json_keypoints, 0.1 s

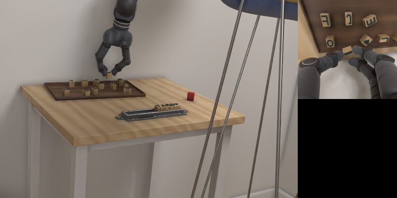R 804 -427 860, 25 -6 -97, 63 77 11, 13, tips 0 -19 175, 15 20 178, -15 13 176. Base. Camera -190 944 1273, 49 -82 -29, -84 -53 9
{"arm": {"points": [774.1, -419.5, 975.8, 793.7, -439.7, 858.0, 814.6, -413.9, 861.8], "thumb": [0.0, -19.2, 175.4], "index": [15.2, 20.1, 178.2], "middle": [-15.2, 13.2, 175.9]}, "base": [0.0, 0.0, 0.000]}

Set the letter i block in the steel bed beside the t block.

{"arm": {"points": [742.3, -405.9, 998.9, 767.3, -417.7, 881.7, 777.7, -400.8, 883.9], "thumb": [0.0, -14.2, 174.4], "index": [15.2, 12.0, 176.1], "middle": [-15.2, 13.3, 175.9]}, "base": [0.0, 0.1, 0.000]}
